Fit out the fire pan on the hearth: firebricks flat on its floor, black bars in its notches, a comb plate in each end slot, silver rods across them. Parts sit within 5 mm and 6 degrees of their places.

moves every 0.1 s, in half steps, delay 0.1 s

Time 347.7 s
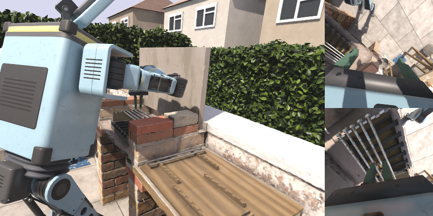C515 R472580537500600501402500478019e521535478 L359530556500600500409500542109e288504546

R598466423499550502500
R598466423499552502500
R599468419499552502500
R595474412499552502500e541472378
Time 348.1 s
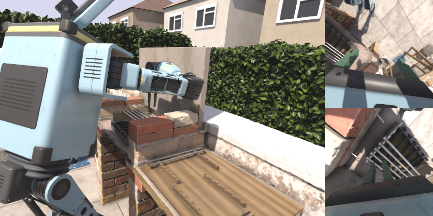C515 R490573523499600501401498512019e531533461 L359530556500600500409500542109e288504546

R588480405499552502500
R582484400500550500500
R575490396502548501500
R570496392501550503500
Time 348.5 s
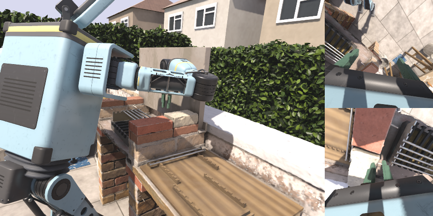C515 R510569502498600503412497548019e538527433 L359530556500600500409500542109e288504546

R566502390499552502500
R563510396499552502500
R555528409501548503500
R544550424501542503500
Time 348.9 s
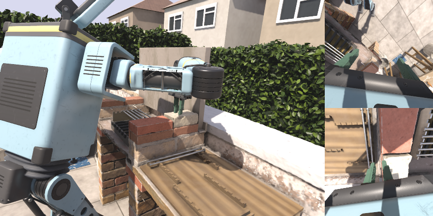C515 R525571477498600504440495580019e532517397 L359530556500600500409500542109e288504546

R532582445500524500500
R525606461500508500500
R514612480
R506602494
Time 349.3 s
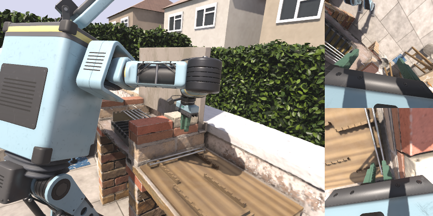C515 R531592467498600504449495586019e529514391 L359530556500600500409500542109e288504546

R500576500
R500550500
R500530500
R499518502
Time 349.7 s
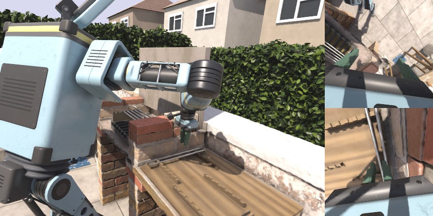C515 R531605467498600504449495586019e531517394 L359530556500600500409500542109e288504546

R502510501
hold
hold
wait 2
R500516500500502500500
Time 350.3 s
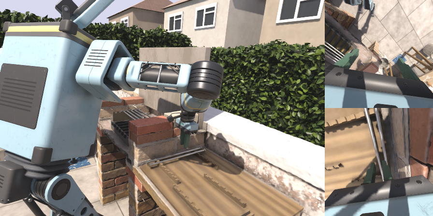C515 R531606467498600504449495586019e531518395 L359530556500600500409500542109e288504546

R501532498
R500544500
R502546501
R500544500
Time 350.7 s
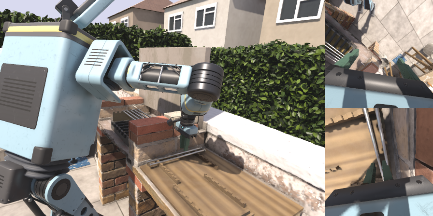C515 R531612467498600504449495586019e532519397 L359530556500600500409500542109e288504546

R502538501
R500528500
R500516500
R500506500
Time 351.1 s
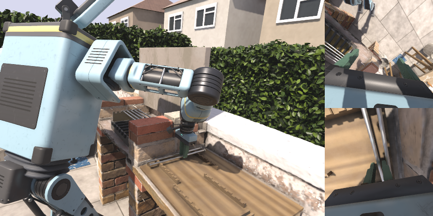C515 R531620467498600504449495586019e533523400 L359530556500600500409500542109e288504546

R500502500
hold
hold
R500500500500500500481
hold
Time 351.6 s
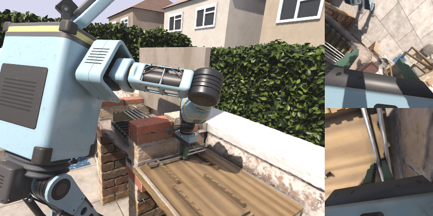C515 R531621467498600504449495586019e533523400 L359530556500600500409500542109e288504546

hold
hold
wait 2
R500478500
R500452500
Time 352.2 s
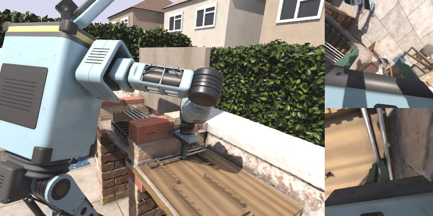C515 R531621467498600504449495586009e533523400 L359530556500600500409500542109e288504546

R500420500
R498396499e484468463
R498380499e480472458
R497376501
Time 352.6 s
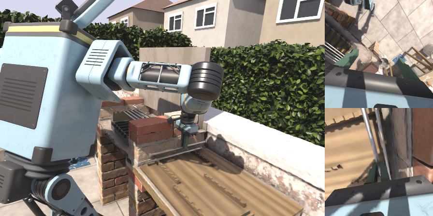C515 R531602467498600504449495586009e530516392 L359530556500600500409500542109e288504546

R493374512
R485382526500498500500
R473404547500486500500
R461428567498472499500
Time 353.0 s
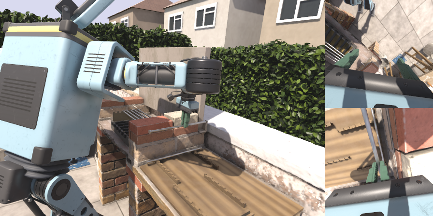C515 R529576471498600505448495585009e530515393 L359530556500600500409500542109e288504546

R449456588498460499500
R440478602498454499500
R437492607501456498500e528538634
R436498609501458498500e515528636
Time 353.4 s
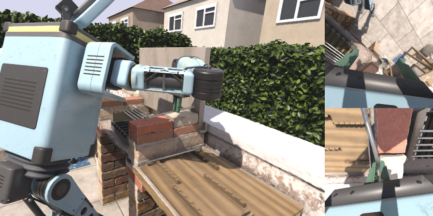C515 R517568491497600503425496566009e538524418 L359530556500600500409500542109e288504546

R436498609501458498500
R435500611501458498500
R435500611501458498500
R435500608498458499500
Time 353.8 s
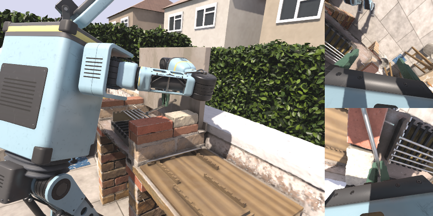C515 R505568512498600503410497543009e537528441 L359530556500600500409500542109e288504546

R433500607498456499500
R431504603501454498500e452498613
R424512590501452498500
R418522573501454498500
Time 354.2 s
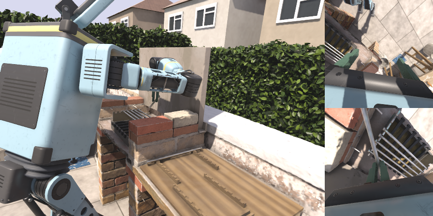C515 R490568535498600500401498511009e528530468 L359530556500600500409500542109e288504546

R406536554501456498500
R398552535501458498500
R395562517500458500500
R397564502500460500500e450528542
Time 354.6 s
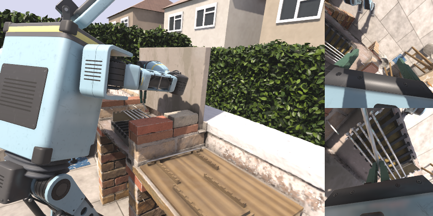C515 R467578548500600500404500474009e513535488 L359530556500600500409500542109e288504546

R410558496500464500500e455522534
R430548496500470500500
R457542498500482500500
R478536499
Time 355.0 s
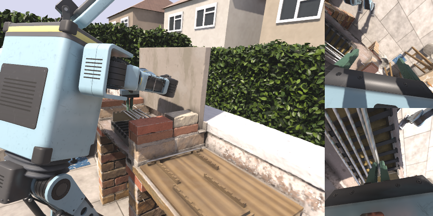C515 R449590547500600500413500450009e505540494 L359530556500600500409500542109e288504546

R491524499
R498516499
hold
R500502500
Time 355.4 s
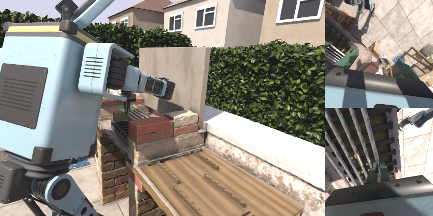C515 R447595547500600500414501450009e504542493 L359530556500600500409500542109e288504546

hold
R500500500
hold
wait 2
R500500500498500499500
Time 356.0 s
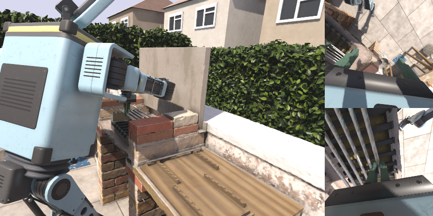C515 R447595547500600500414500450009e504543493 L359530556500600500409500542109e288504546

R500506500
R500510500
R503510499
R503510499
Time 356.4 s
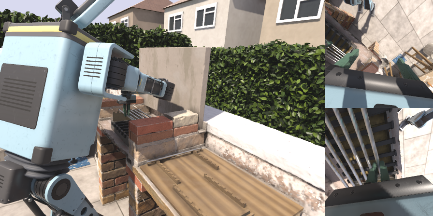C515 R447597547501600500414500449009e503543494 L359530556500600500409500542109e288504546

R502510501
R500510500
R500510500
R500510500
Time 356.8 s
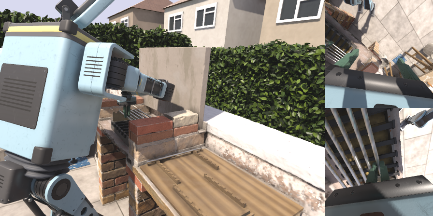C515 R448599547501600500414500450009e503544493 L359530556500600500409500542109e288504546

hold
hold
R500502500500500500510
hold
hold
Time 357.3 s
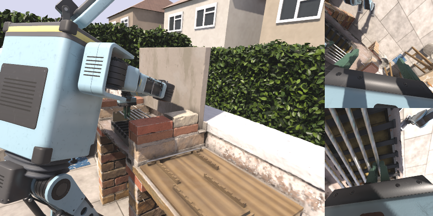C515 R448600547501600500414501450009e503545493 L359530556500600500409500542109e288504546

hold
hold
hold
R498476499
R502452497
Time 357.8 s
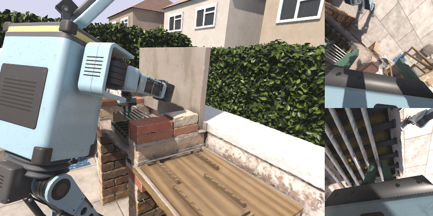C515 R448599547501600500414500450019e503544493 L359530556500600500409500542109e288504546

R518430490500506500500
R536422477501514503500
R563434463501528505500e563470451
R586454448501542510500e581482425
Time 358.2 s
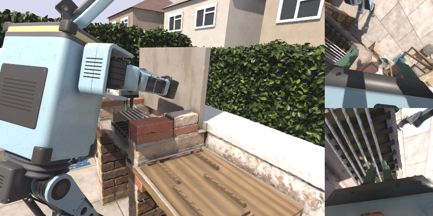C515 R453585544499600501410500456019e508540491 L359530556500600500409500542109e288504546

R598464439503550511500
R603468435503550511500
R605464436503550511500
R605466436501550510500
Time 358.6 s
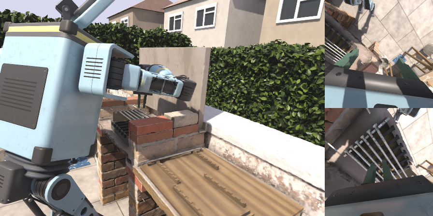C515 R478576529491599506400491496019e529536465 L359530556500600500409500542109e288504546

R601468434501552510500
R597474429502554513500
R592478422502552513500e529466364
R585482413503550511500
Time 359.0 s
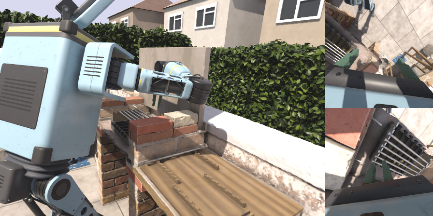C515 R497571516486598511406483530019e536533445 L359530556500600500409500542109e288504546

R578486406503548511500
R573494399501548510500
R569502397501550510500
R563510400503552511500
